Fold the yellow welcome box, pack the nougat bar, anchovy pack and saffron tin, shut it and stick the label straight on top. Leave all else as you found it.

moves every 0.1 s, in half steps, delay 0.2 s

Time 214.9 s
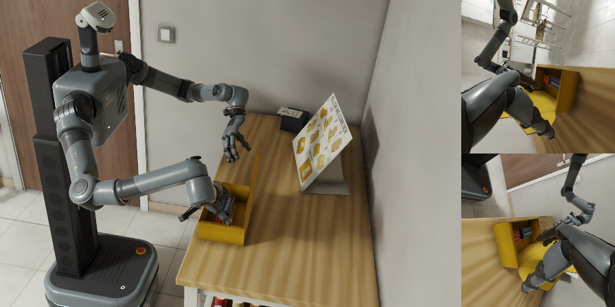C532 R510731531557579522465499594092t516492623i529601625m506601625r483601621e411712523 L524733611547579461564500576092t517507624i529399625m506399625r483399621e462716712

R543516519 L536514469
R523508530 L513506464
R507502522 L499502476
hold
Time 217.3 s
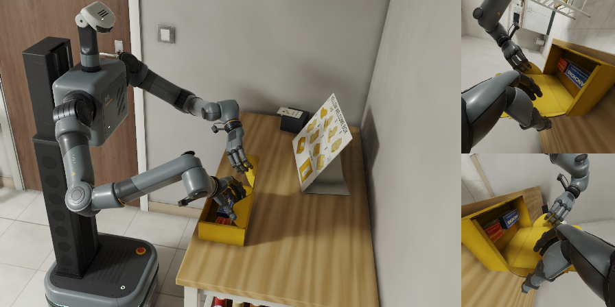C532 R513732544562578500516487598059t516493624i525568624m506569624r486567621e399723524 L523735597558578478520512597042t517488625i526431624m506428624r485428621e459724703

R499500518507518499500e480508500 L492500483494478499500t501487498i499509499m500510500r501509500
R501500517507516499500t501505501i500498500r500497500e483506501 L495500484493482501500t501488498i499509499m500510500r501509500
R501500517506514498500t501507501i500498500m500498500 L495498484493486501500t501488498i499509499m500509500r501509500
R502502516506512498500t501507502i500498500m500498500 L495498484494488499500t500489498i499508499m500508499r501508499
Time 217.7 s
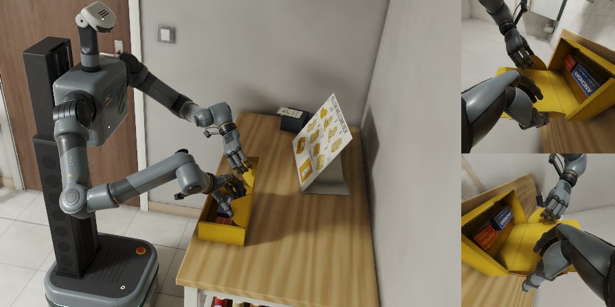C532 R513732547562578495527484595054t516495624i525566624m506566624r486563621e395725524 L522735594560578483507516598025t518480623i525440623m506437624r486437621e456729699

R502500516506508498500t500508502i500497500m500497500r500498500 L495498484494490499500t499498500i501488502m500491501r499493499
R502500516508504497500t500508501i500496499 L496498482493494501500t499500501r499488500
R504500515508500497500t500509501m500498500 L498498484492498499500
R506500513506500498500t501508501i500497499m500498500 L499500486493500501500t500499501
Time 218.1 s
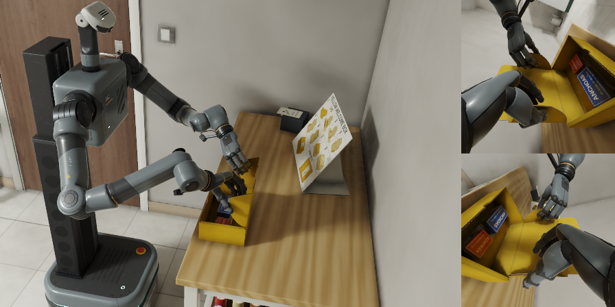C532 R514732551564577496533478592043t516503626i525562623m506563624r486561621e394727526 L521735590561577483500522598028t516477623i525433624m506432624r486433621e454731695

Rt501507500i500497499m500498499r500499500
R501500504502498499500t501507500m500498499
Rt500507500i500498500r500499500 Lt501497500
R500500500500500500500i500498500m500498500r500499500
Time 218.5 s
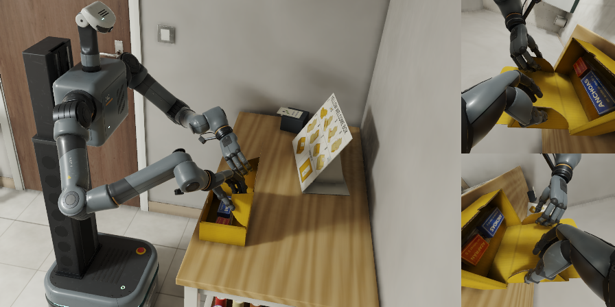C532 R514732552564576498532476592036t517507626i525559622m506561623r486560621e394728526 L521734589561577481500524597031t516478624i526430624m506431624r485430621e454732694

Rt500505500r500499500 Lt501496499
Rr500499500 L500500500499500498500
Ri500499500m500499500r500499500
Rt500504500r500499500 Lt501497499
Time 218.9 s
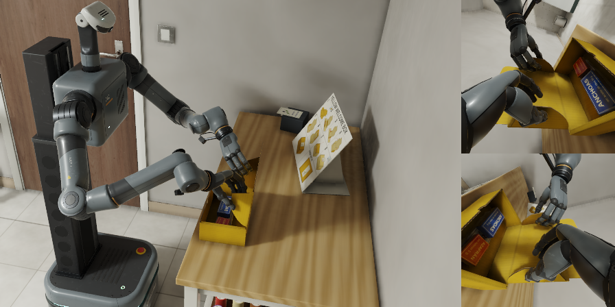C532 R514732552564577498532476592031t517510626i524557622m506559623r486559621e394728526 L521735589562576481500524597029t516476624i526430624m506431624r485430621e453732694

Ri500499500m500499500r500499500
Rt500504499 L500500500t502497499
hold
Rt499496499i501508502m500506501r500504500 Lt502497500
R493496491t499516498i501513503m500511502r499512500 L496498511t501504500i501494500m500494500r499494500
R480494468t499514498i502517502m500516502 L492494535t501512500i501488500m500488500r499488500
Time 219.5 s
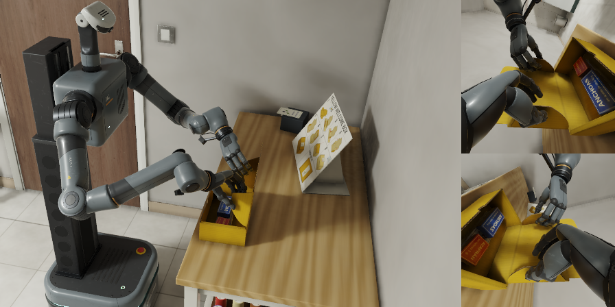C532 R514732552564576498532476592031t517511625i524557623m506559623r486559621e394728526 L521735589562576481500524597029t517476623i526430624m506431624r485430621e453732695

R461484457502500506500t500509498i502518501m500516501r499514500 L478484550501502504500t501520499i502484500m500484500r499484500e490506539
R443466463504498512500t500494499i502518500m500516500r499515500 L460470552501504512500t501525499i502483500m500482500r498483500
R439458464511498517500t501485499i502516499m500516499r498519500 L453456547496500518500t500525498i502483500m500482500r498483500
R445462456520504522500t500485500i501510499 L454446541492494522500t499515500i501486501m500483500r499486499
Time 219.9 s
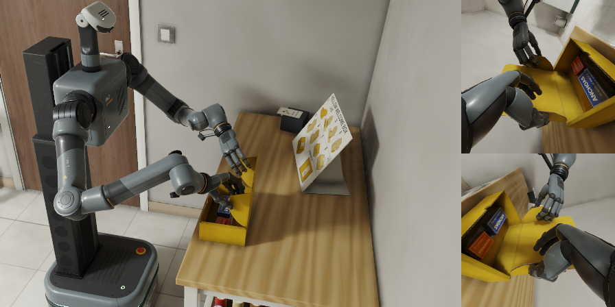C532 R508730545562578499533476591039t516521623i526577625m506576625r485573621e388725523 L517732596560578480500524597057t518491623i527417624m506417624r484417621e452733702

R468472446529512523500m500506500 L470436521486484524500t499506501r499489499
R495486438539520523500t500495500 L498424494476468524500i500496500
R513496436543524522500 L518418478467458523500i500498499
R519500437544526521500 L523420474463456521500
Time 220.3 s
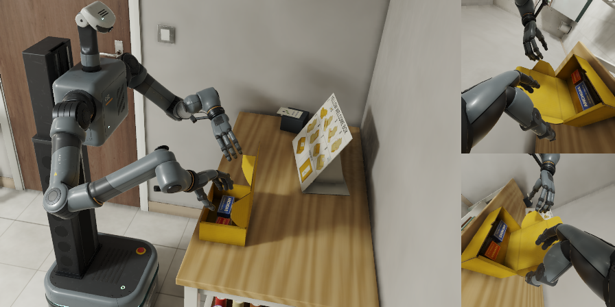C532 R498722536550586510541466585067t516506623i527589624m506589625r484589621e386722521 L509720603549584477488532594095t517510623i528399625m506398625r483399621e452733701

R519498437543526519500t500499501 L524432469463456514500t499500500
R517498438542526518500 L525452460462456504500e500500452
R533504454538524516500 L529474449459456494500e500498474
R562512482528518513500 L533496441458458482500e498502481
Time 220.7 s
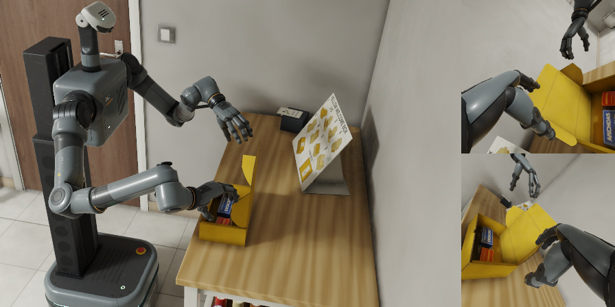C532 R502721521540586533564448557069t516504624i527589624m506590625r484589621e392721521 L515703595547583469451554569093t517509623i528402626m506397625r482397621e452734688

R576518506517510509500 L535512437459458474500e493506472
R568516518 L535518434462460471500e496498460
R546510520500502500500 L529522434462464471500e503486452
R519504511 L525528435465466474500e511474446
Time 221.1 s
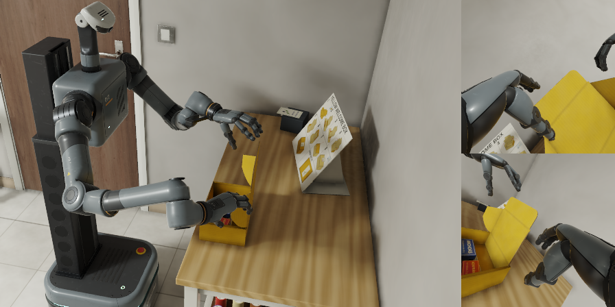C532 R514724520537582543572446542069t516504624i527589624m506590625r484589621e404719524 L522703583566566465445575537093t517509623i528402626m506397625r482397621e452733682

L520536451474476480500e510474454
L515544473487488487500e503488478
L509538493
L504518502
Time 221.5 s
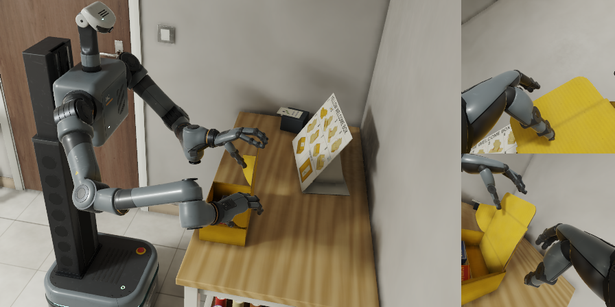C532 R518725521538583542572445542069t516504624i527589624m506590625r484589621e406719525 L528711571583546469454588508093t517509623i528402626m506397625r482397621e453729673

hold
hold
L499500498
hold
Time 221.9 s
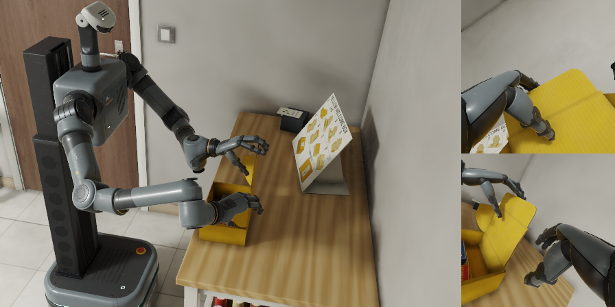C532 R518724522538583542572446542069t516504624i527589624m506590625r484589621e406719525 L528713571583546468454588508093t517509623i528402626m506397625r482397621e453729673

R500500500 L498502501
L492510499
L480520498500498500500
L474516500i500496499
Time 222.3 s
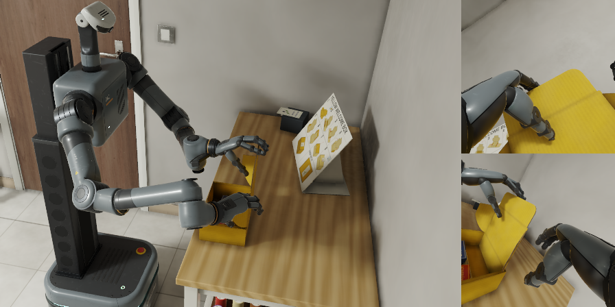C532 R518725521538583542572446542069t516504624i527589624m506590625r484589621e406719525 L527714571583546468454588508094t517509623i528400625m506397625r482397621e453730673

L471512502i500498499
L471510505
L471508505i500501500
L467510506i500502501
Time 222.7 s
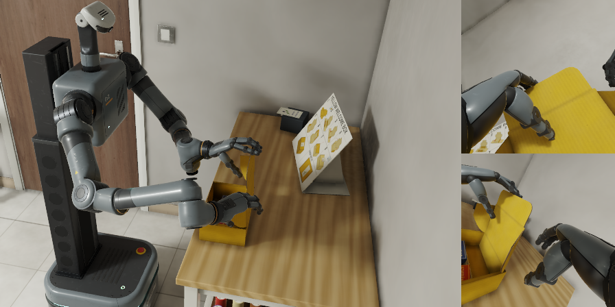C532 R518725522538583542572445542069t516504624i527589624m506590625r484589621e406719525 L521715572583546469454588507096t517509623i529395624m506397625r482397621e450733674

L464516506i500502501
L462522507i500503501
L459530507
L461538508i499506502
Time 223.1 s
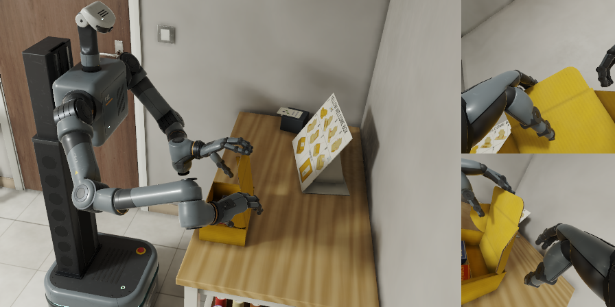C532 R518724522538583542572445542069t516504624i527589624m506590625r484589621e406719525 L512718573583546468454589507096t517509623i529393623m506397625r482397621e447737676

L466548509i499509503e485516517
L473558508i499511504e487514516
L483564508i499514504r500501501e484516515
L498566507i499514504e487512510
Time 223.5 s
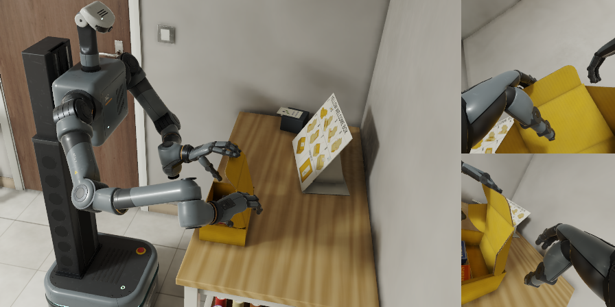C532 R518724522538583542572445542069t516504624i527589624m506590625r484589621e406719525 L504724574583545468455589507096t517509623i529391622m506397625r482397620e443740679

L507560505i499511503e492506506
L512552503e497502502
L518542501i499506502
L517528502500498503500i500504501r500503501
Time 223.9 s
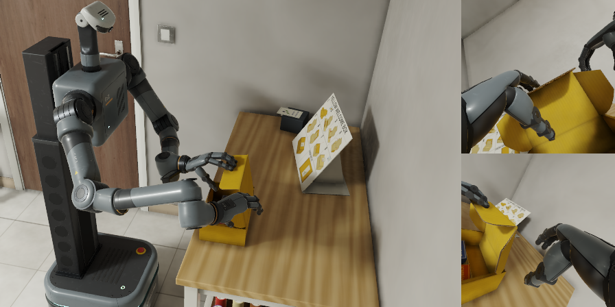C532 R518724521538583542572445542069t516504624i527589624m506590625r484589621e406719525 L503736575583545468455589508094t517509623i528401625m506396624r482395621e442742681

L510516503m500503501
Li500501500m500505501r500504501
Li500498500
Li500496499
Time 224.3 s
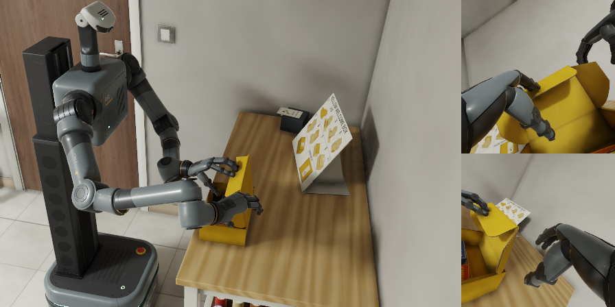C532 R518724521538583542572445542069t516504624i527589624m506590625r484589621e406719525 L505738575584545469455589507093t517509623i528405627m506395624r482396621e442742681

L504500502t500497500i500497498m500504500r500504500
L503474508t500491501i500504499m500509500r501508500
L501444514t500488500i499508499m500512500r501512500
L500424526501502504500t500495500i500503499m500499500r500500501
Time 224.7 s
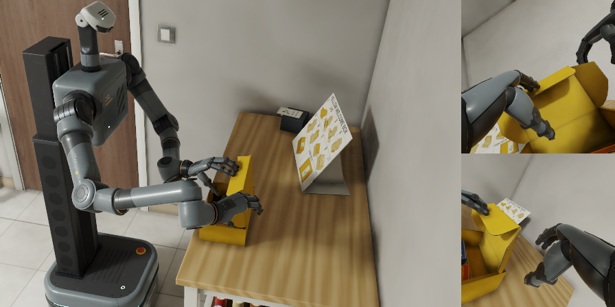C532 R518725521538583542572445542069t516504624i527589624m506590625r484589621e406719525 L505734576583546469454589507084t517503624i528405625m506401624r483401621e442742681

L501422540503506510500t500497499i500503499m500495500r500496500e509498534
L506440569509518521500t500498500i500501500m500502500r500499500e507500571
L513460597512528531500t500493501i500504501m500508500r500499500e506496607
L514472609512534534500t500491501i500505501m500509500r500501500e509480625
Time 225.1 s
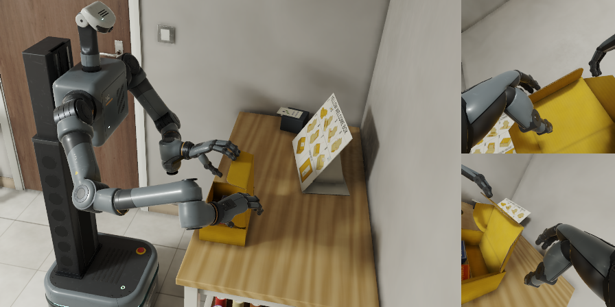C532 R518725521538582542572445542069t516504624i527589624m506590625r484589621e406719525 L506721587574557464445582516075t517497623i528409625m506403625r483402621e443742690

L516476607513538536500t500500499i500501500m500501500r500503500e517456632
L525484597514540534500t500503500i500498500m500501500r501509499e523428630
R501500502 L539490582515540532500t500505499i500498499m500502500r501508500e527402621
R505504519 L565504553513540523500t500502500e532396586
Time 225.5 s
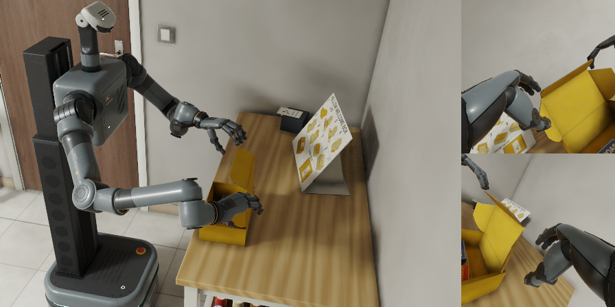C532 R518724522538583542572445542069t516504624i527589624m506590625r484589621e406719525 L510717609545577454434563541070t517495624i527410625m506408625r483407621e447732718

R511506543 L589520522508536514500e541404542
R515508552500498500500 L599532496503532508500
R516508553 L591538477501526504500
R514508553500498500500 L558540454500514503500
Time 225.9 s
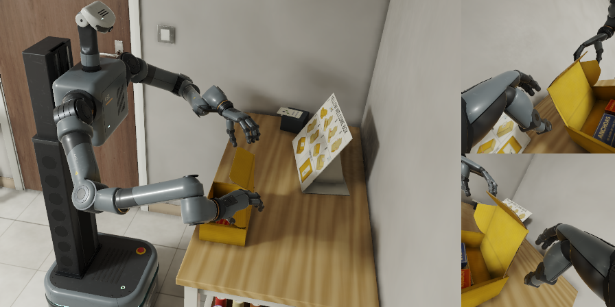C532 R520725529537583542572446543069t516504624i527589624m506590625r484589621e406721526 L526721614527582450441555559069t517496624i527410624m506410625r484410621e455712729

R509506547500498500500 L522540437
R505502529 L498534436
L492522445
L494512467500500500500
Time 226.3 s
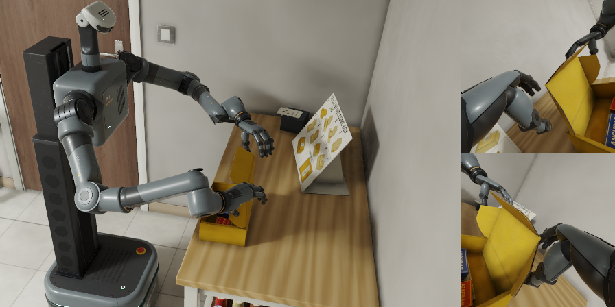C532 R523727538537583542572446544069t516504624i527589624m506590625r484589621e406723528 L532729601523582448445555563069t517496624i527410624m506410625r484410621e461712718

hold
L499500498
hold
hold
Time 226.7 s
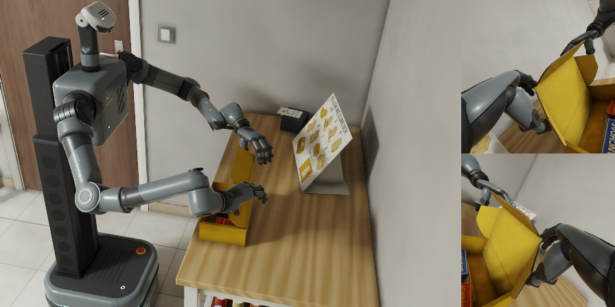C532 R523727538537583543572446544069t516504624i527589624m506590625r484589621e406723528 L532729598523582448445555563069t517496624i527410624m506410625r484410621e462714715

hold
R498500517500500497500 L493500485
R495500532499500496500 L485502471500498497500
R491502537498500494500 L481502466501498494500
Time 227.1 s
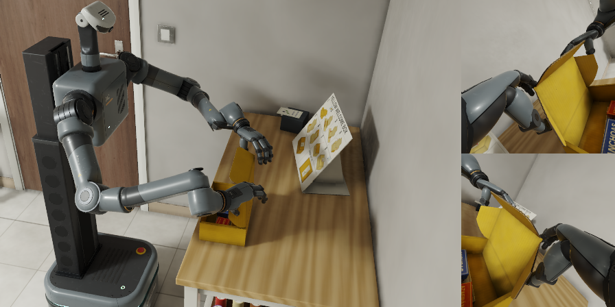C532 R523727540537582543571445544070t516503624i527589624m506590625r484589621e406724528 L531730597523582448445555563070t517496624i527410624m506410625r484410621e462714714

R489502534497500492500t501501500 L481502469501498492500
R480506523496502488500 L475506481500498487500
R471510515492504481500t503502500e447526501 L468512492501496479500
R463514511491506476500 L464514500501494476500
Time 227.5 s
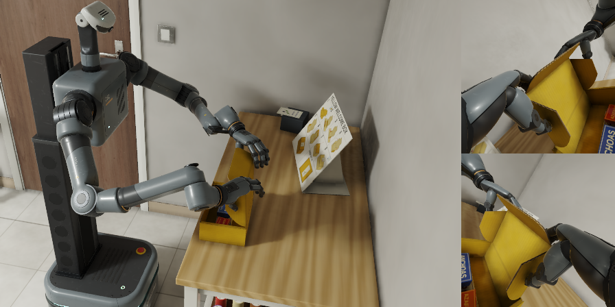C532 R519728546544581539567441545070t515503624i527589624m506590625r484589621e401728529 L526731591530581450448558563071t516497623i528410624m506410625r484410621e460721709

R459516509491506476500 L460516501502494473500t502498500
R461520508490508477500t503502500i500500501 L460520504503492475500
R461524508488508479500 L460524504504490476500t503498500
R461526508488510479500t503501500 L461526502506490475500i500501501
